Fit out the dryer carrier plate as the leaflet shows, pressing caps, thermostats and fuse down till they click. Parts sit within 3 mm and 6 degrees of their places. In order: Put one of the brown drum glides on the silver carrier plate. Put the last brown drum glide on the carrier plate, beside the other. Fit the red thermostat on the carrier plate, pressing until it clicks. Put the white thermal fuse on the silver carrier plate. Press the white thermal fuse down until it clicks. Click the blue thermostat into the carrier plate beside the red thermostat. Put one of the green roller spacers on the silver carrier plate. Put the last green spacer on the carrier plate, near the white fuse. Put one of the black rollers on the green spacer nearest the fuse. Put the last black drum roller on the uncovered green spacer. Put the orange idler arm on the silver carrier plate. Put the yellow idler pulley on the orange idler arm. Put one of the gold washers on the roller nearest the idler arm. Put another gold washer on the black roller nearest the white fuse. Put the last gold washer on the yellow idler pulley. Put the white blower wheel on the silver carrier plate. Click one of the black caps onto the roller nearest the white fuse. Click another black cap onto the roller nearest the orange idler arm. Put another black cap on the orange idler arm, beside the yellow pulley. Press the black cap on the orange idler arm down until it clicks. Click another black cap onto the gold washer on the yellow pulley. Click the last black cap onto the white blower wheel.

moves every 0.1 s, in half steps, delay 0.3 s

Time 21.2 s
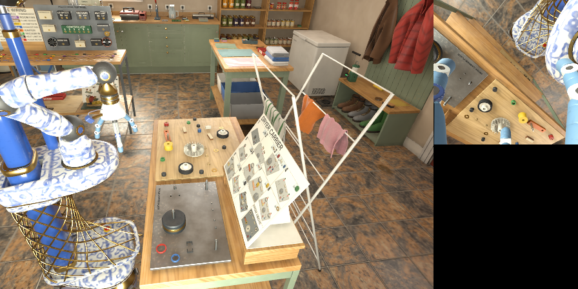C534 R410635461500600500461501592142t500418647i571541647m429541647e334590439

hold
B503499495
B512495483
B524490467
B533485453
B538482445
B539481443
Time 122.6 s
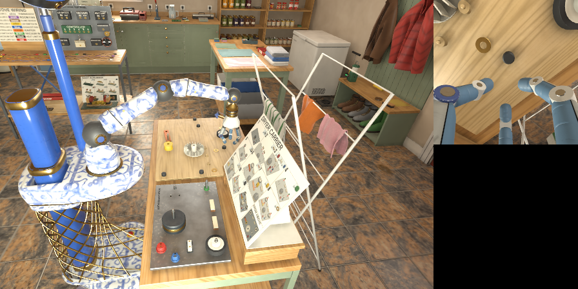C534 R524687542500600500591500541040t500472646i524514647m476514646e443616532

B499547499
B499543499
B499536500
B499528500
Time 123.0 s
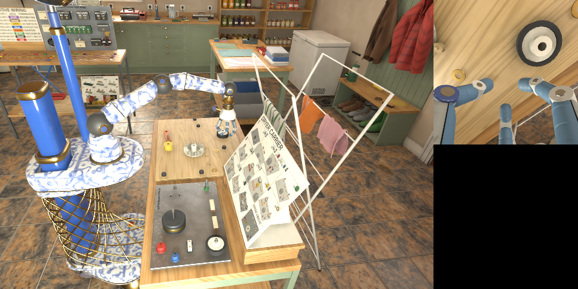C534 R520687563500600500591500541040t500472646i524514647m476514646e439616552

B500520500
B500511500
hold
hold
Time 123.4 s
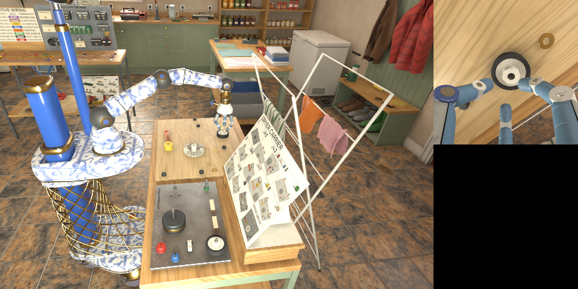C534 R517687578500600500591500541040t500472646i524514647m476514646e436616567

hold
hold
hold
R500500500
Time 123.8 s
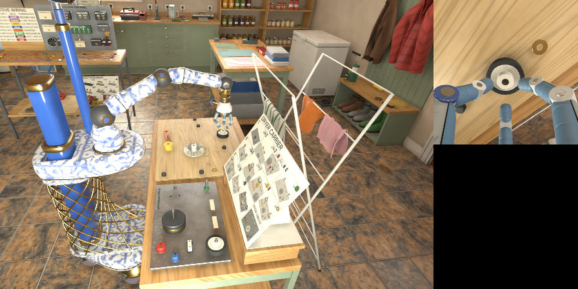C534 R517687580500600500591500541040t500472646i524514647m476514646e436616570

R500510500
R498520498
R498530498
R498536498
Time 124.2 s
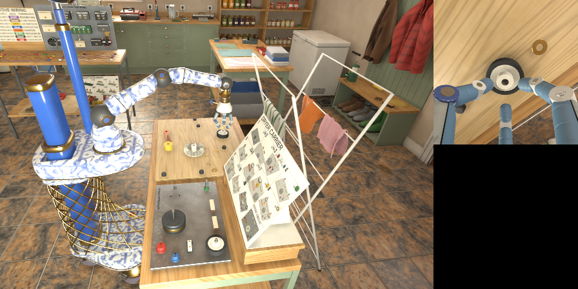C534 R517687580500600500591500541040t500472646i524514647m476514646e436616569

R500532500
R500522500t500502501i497498500m502499500
R500512500t500507501i496497500m504498500
Ri495497500
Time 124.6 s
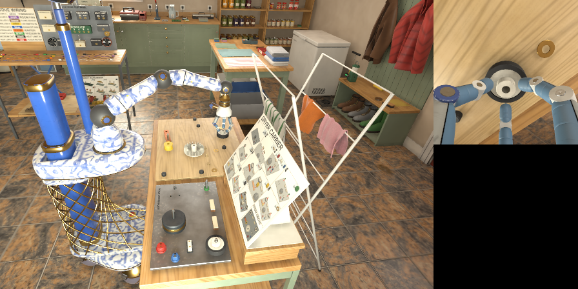C534 R516694580500600500591500541040t500472646i524514647m476514646e436618570

Ri495497500m504498500
Rt500504500i495497500m504498500
Rm504498500
Rt500504498i496498498m503498499
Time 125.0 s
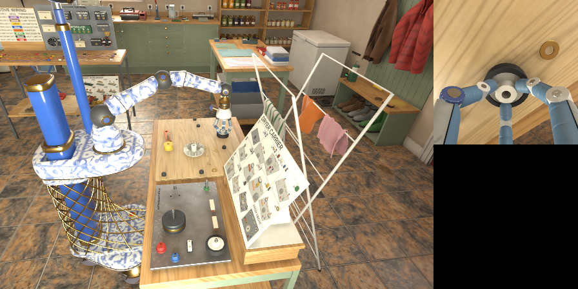C534 R516696580500600500591500541030t500478647i520512647m479512646e436619571

Rt500508496i491495495m507496496
R500496500t500510496i489493494m510494495
R498482498t500508497i491494495m508495496
R497464491t500508497i490493495m509495496
R490448462500502500500
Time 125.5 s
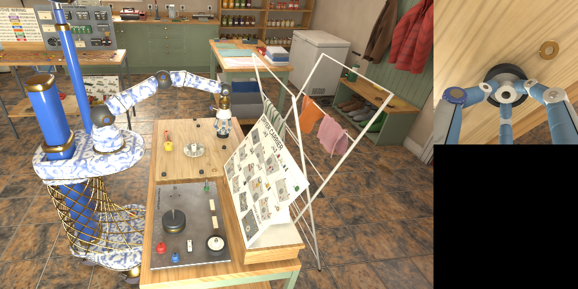C534 R517696580500600500591500541025t500480647i518511647m481511646e436619571

R482440426
R474450397500502500500t500509496i489492494m510494495e475436478
R470466382500502500500t500510495i488492493m512493494e478442472
R469480376500504502500i487491493e485452467
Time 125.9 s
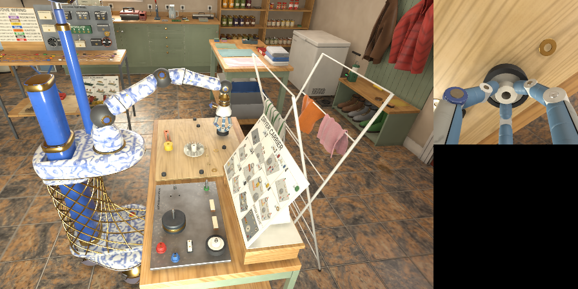C534 R516689577500600500591500541024t500481647i517510646m482511646e435614569

R468486371e490460462
R470492372498502502500t500511495i486491492m513493493
R470494372498504502500t500512495i485490492m515492493
R470494374t500513494i484490491m515492492
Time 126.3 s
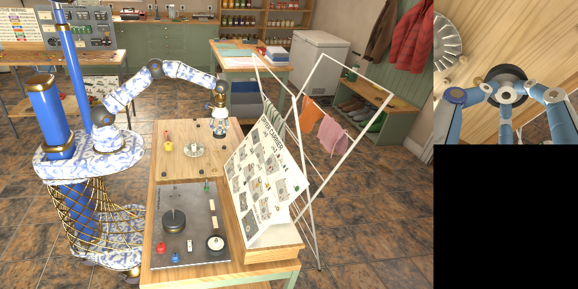C534 R510682553501600501592499539024t500481646i517510646m482510646e430601563

R470494374500502500500
R472494374500504500500e508488451
R476492373e514496452
R478494373498504502500e517502446
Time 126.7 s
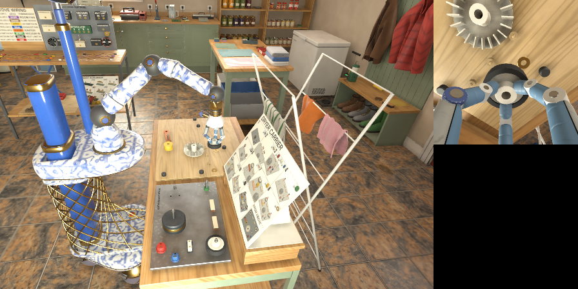C534 R503680526500600500593500537023t500481646i517510646m483510645e429595554

R480494371e518506438
R484492372498502500500e521512434
R488490372498502500500e521516431
R493492383500504500500e521520431
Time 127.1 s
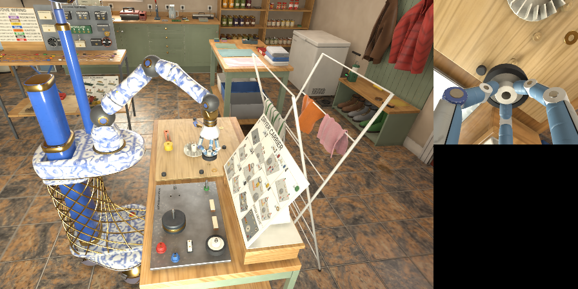C534 R498679500500600501594500535023t500481646i517510646m483510645e432593542

R496494398e518524436
R498496427498502498500
R499496455
R499496480
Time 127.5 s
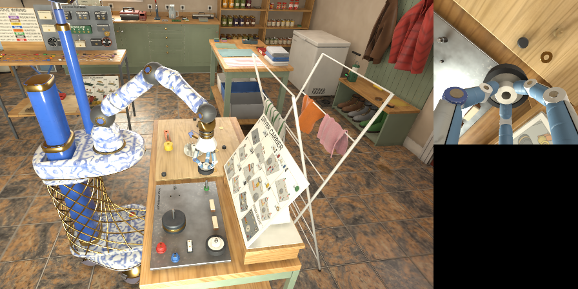C534 R495677473499600501594500533023t500481646i517510646m483510645e436597527

hold
hold
hold
hold
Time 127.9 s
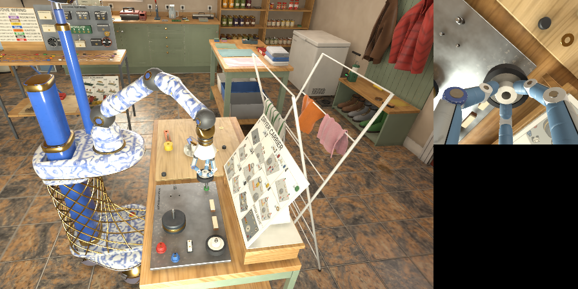C534 R494677462500600500595500532023t500481646i517510646m483510645e438599520

R507504505500500502500
R513508508501500504500
R511514508
R504518503
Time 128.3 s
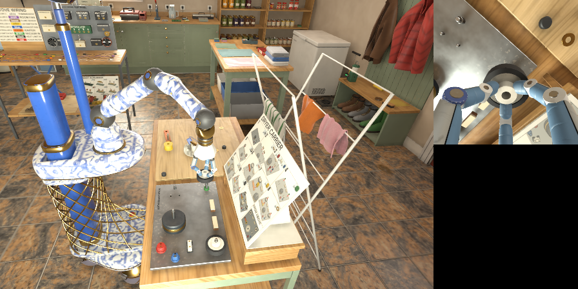C534 R494677462500600500595500532023t500481646i517510646m483510645e438599520

R500520500i484489491
R500520500
R500518500
R500516500
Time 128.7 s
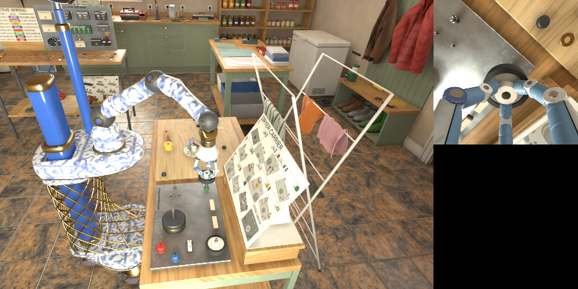C534 R496680463498600501595501532023t500481646i517510646m483510645e440602519

hold
R500502500
hold
hold
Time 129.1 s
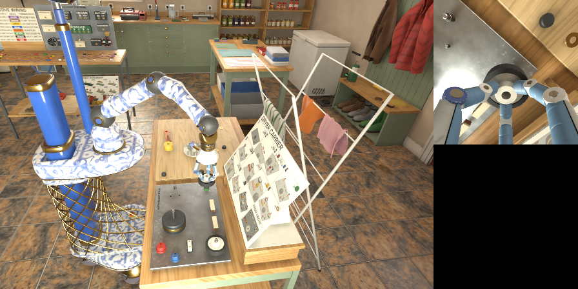C534 R496684463498600501595501532023t500481646i517510646m483510645e440603519

R500516500
R500532500
R500536500
R498530502t500510495i487492493m511494495
R498516500t500503499i496497498m504498499
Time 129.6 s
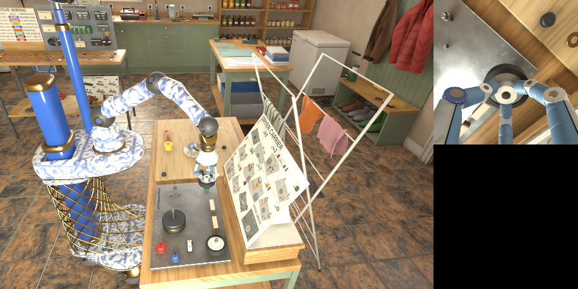C534 R496685463499600501595501532023t500481646i517510646m483510645e441604519

Rt500499500i501500500m499500500
R500500500t500499500i501500500m499501500
Rt500498500i501501500m498501500
Rt500498500i502501500m498501500
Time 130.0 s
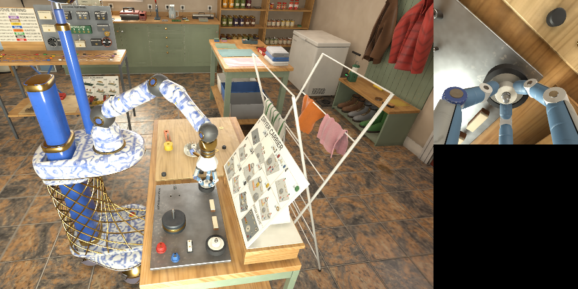C534 R496692463498600501595501532024t500481646i517510646m483510646e442606519

Rt500494500i504502500m496502500
Ri505503500m496502500
Ri505503500
hold
R500498500t500497501m498501501
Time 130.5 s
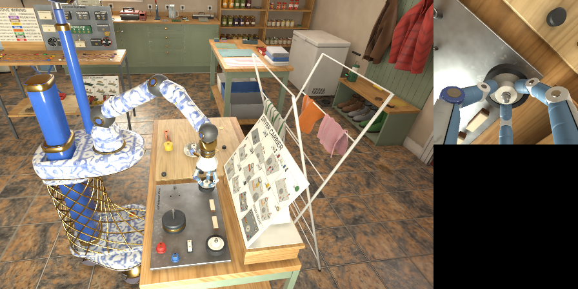C534 R496692463499600501595501532030t500477646i520511646m480512646e442606519

R500482500t500496501
R498466502i501501501
R492458515t500499500i500500501m500500501e489478518
R483462532t500497500i502501500m497501500e482470536
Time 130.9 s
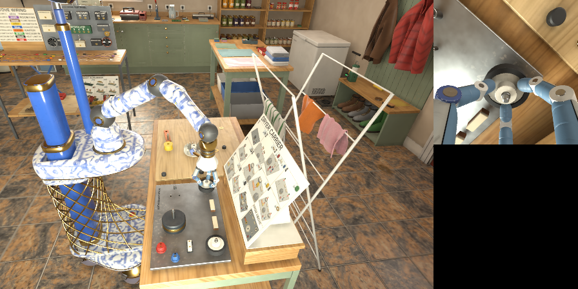C534 R496692463499600501595501532037t500475646i524514646m477513646e442606519

R467474568t500492500i506504500m493504500
R450484597500502500500
R441492616t500495500i505503500
R436498621e432444582
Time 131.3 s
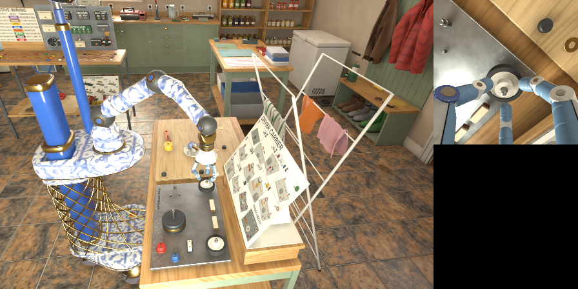C534 R494684467499600500595501532041t500472647i525514647m476514647e439601523

R435502623
R434500623
R432500621
R430500618e416460545
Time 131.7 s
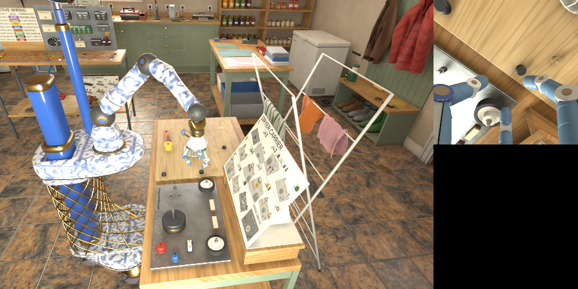C534 R483682489500600500595500531056t500464647i531518647m469518647e427588539

R430500618e415466539
R430500618500502502500
R428502618
R429500616
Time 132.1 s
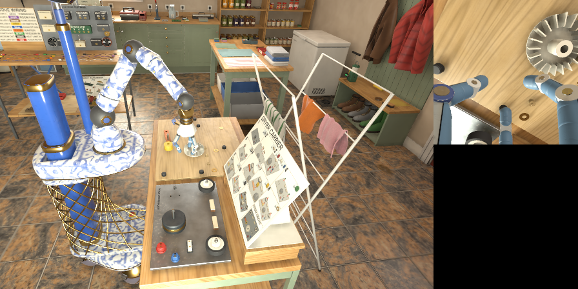C534 R470682514500600500595500531056t500464647i531518647m469518647e409578551

R431500616e427482502
R431500616e435488504
R434500607502502502500e445492501
R443500592
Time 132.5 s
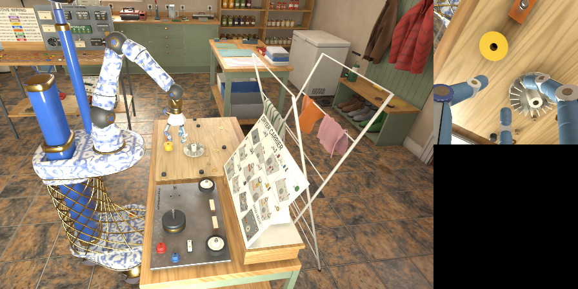C534 R455682539501600499595499530056t500464647i531518647m469518647e390571554

R459500566
R475500543
R489498520
hold
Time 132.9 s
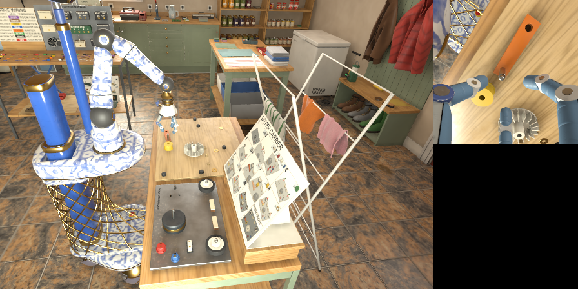C534 R442682562501600499596500529056t500464647i531518647m469518647e378569554

hold
R502500500500500500500
hold
R500502500
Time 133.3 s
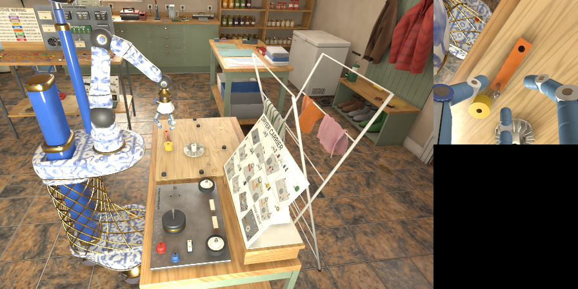C534 R439682568500600500596500529056t500464647i531518647m469518647e376569554

R503512505
R507526509500502500500
R508538511
R505546507
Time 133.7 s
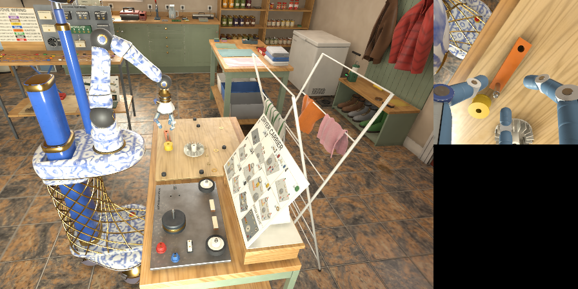C534 R439682568500600500596500529056t500464647i531518647m469518647e376569555

R502550500
R500550498
R500542500
R500530500t500503500i498498500m503498500
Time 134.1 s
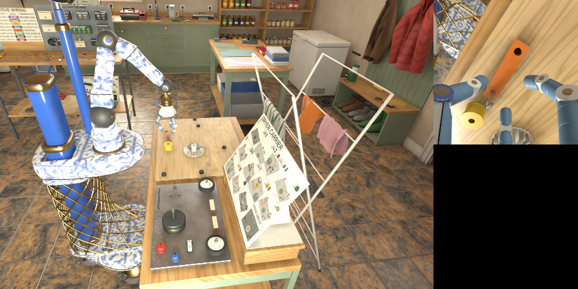C534 R440690570500600500596500528056t500464647i531518647m469518647e380573563

R498516500t500509500i493496500m507496500
Rt500512500i490494500m511494500
Rt500502499i497499499m503498499
Rt500504498i494497498m506496498
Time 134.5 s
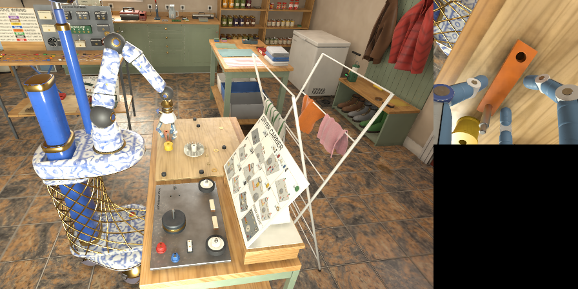C534 R441699570500600500596500529055t500465647i531518647m469518647e385576568

Rt500505497i494496497m506496497
R500496500t500508498i492495497m508495497
R500480498m506496498
R503458496500502500500i497496499m504496499e473486479
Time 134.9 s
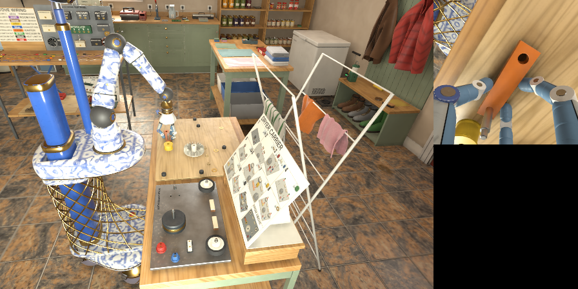C534 R440700570500600500596500529040t500471646i524514646m476514646e386576568

R505430483m502496499e463474455
R509414459500502500500t500507498m501495499e466466432
R517434422500504500500
R524464390
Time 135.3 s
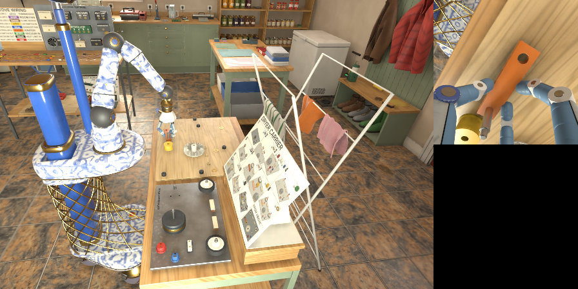C534 R440696569500600500596500528033t500473646i519513645m481513645e383575565

R529486373498504502500
R530494365498504502500i499495499
R530496363498506500500
R530498363e552510494
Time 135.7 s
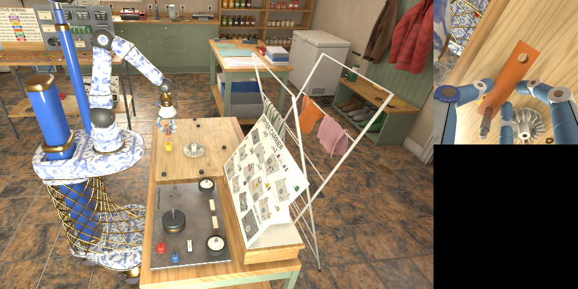C534 R444682554501600501597499526033t500473646i519513645m481513645e380568551

R533498361498504500500e564516502
R532500363498504500500e576520496
R533500361498504500500i500496499m500495499e581524485
R531500361498504500500e585528473
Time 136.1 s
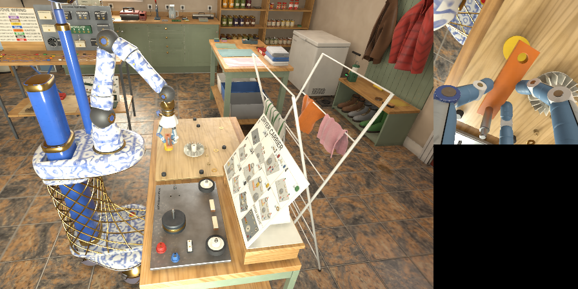C534 R449681526500600501597500523033t500473647i519513645m481513645e388568545

R533502361496506497500e585534461
R533504361e585538451
R531506361498504498500e583544438
R530510363498504500500i501495500m500495499
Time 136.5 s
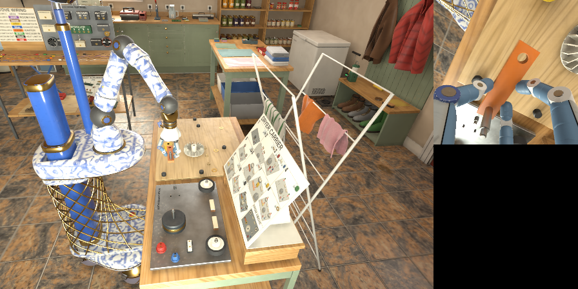C534 R456681493499600501598500520033t500473647i520513645m480512645e409575540

R529518373498504500500
R524522388498504498500
R517520420i496497498m504497498
R510516451498502498500
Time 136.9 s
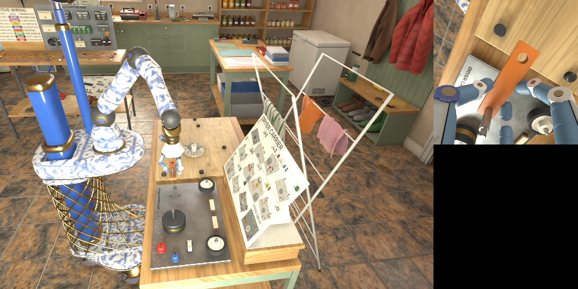C534 R461683468499600501599501517034t500473647i520512645m480512645e422583529

R505510479
R501504492
hold
hold
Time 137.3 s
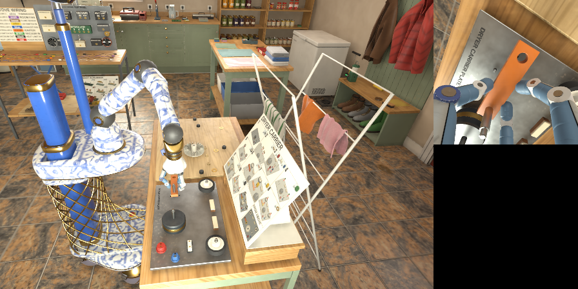C534 R465687451499600501599500515033t500473647i519513645m481513645e430591517

R500512500500500502500t500506498i499496499m502495499
R500526500501500504500
R500530500503502505500e519524497
R500526500
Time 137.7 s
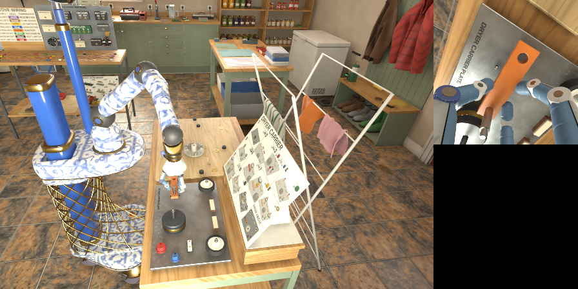C534 R465687450500600500599500515033t500473647i519513645m482513645e431591516

R500520500500500502500i498497499m503497499
R498518500
R500516500
R500516500
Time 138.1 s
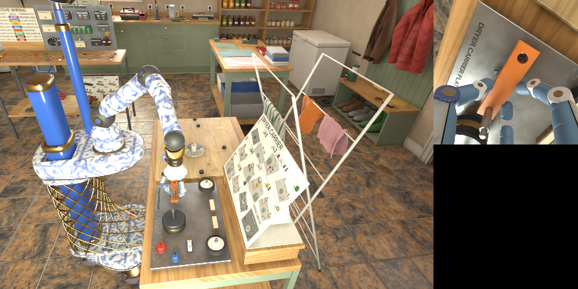C534 R465693450497600502599502514033t500473647i519513645m481513645e434595515

R500514500
R500514502
Rt500508498i497495499m502495499
hold
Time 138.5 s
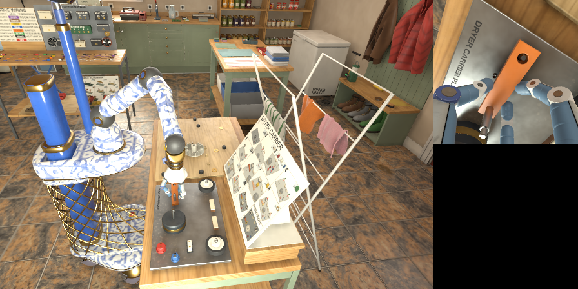C534 R465697450497600501599503514032t500473647i518513645m482513645e435597515

hold
Rm503496498
R500502500t500506498i498497499m502497499
Rt500502500i499499500m501499500
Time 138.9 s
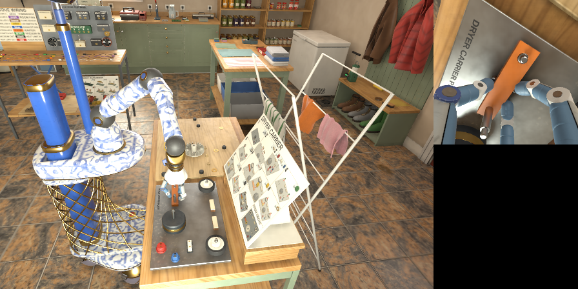C534 R465699450497600501599503514031t500473647i518513645m483513645e436598514

Rt500499500i501500500m499500500
Rt500499500i502501500m498501500
Rt500498500m497501500
Rt500498499i503501500m497501500
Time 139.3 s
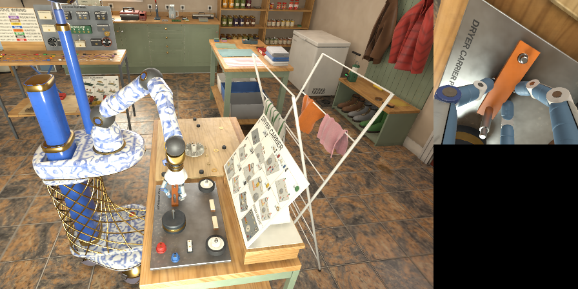C534 R465699450497600501599503514032t500472647i518513645m483513645e436598514

Rt500494500i507503501m493503501
Rt500492499i509503501m490504501
Rt500494500i509503501m491503501
Rt500499500i506502501m493502501
R500496498t500501500i504501501
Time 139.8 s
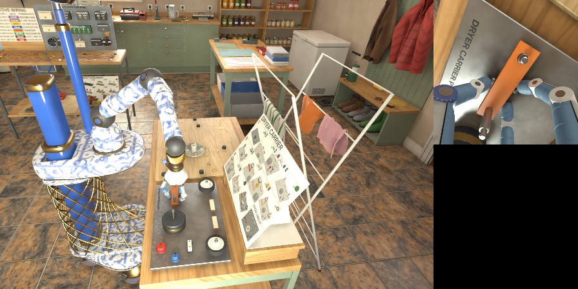C534 R465699450497600501599503514041t500468647i522515645m479515645e436598514

R498480500
R498458500
R500438500m499500500
R501430504
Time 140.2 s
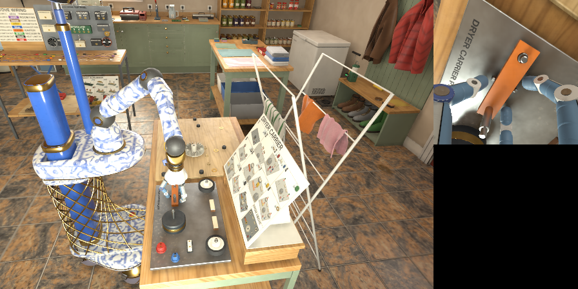C534 R465697450497600501599503514054t500465647i530517647m471518646e435597515

R494446525500498500500
R487470555500494500500t500499500i502501500m498500500e475466545
R479488592500490500500e463458565
R470498621502490500500e445450574
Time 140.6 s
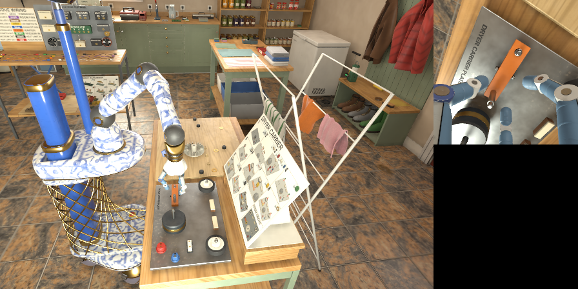C534 R465686450497600501599503515054t500465647i530517647m470518646e431593516

R466502634502488500500e431450574
R466504636500488500500e426454567
R468508637500488500500e424458557
R466510636502488500500e422464546
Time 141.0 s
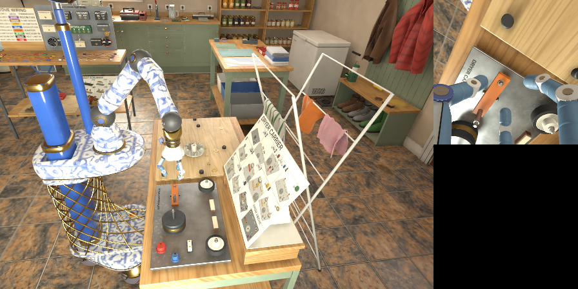C534 R460683471498600501598502521057t500464647i532518647m468518646e423583529

R466508634502488500500
R466508634502488502500
R466508634500488502500
R468508633500490500500e437484516
